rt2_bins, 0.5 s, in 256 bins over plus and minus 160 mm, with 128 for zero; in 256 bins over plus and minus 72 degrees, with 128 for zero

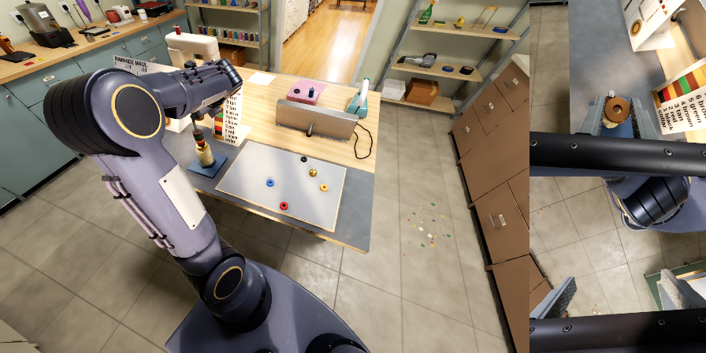R 178 -279 350, 0 0 -100, 0 100 0, 110. L 379 563 268, 0 70 -71, 100 0 -1, 32. Camera 33 44 653, 51 36 -78, 57 -82 0

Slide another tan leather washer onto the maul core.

0 128 128 128 128 128 128 0 122 145 127 128 128 130 255
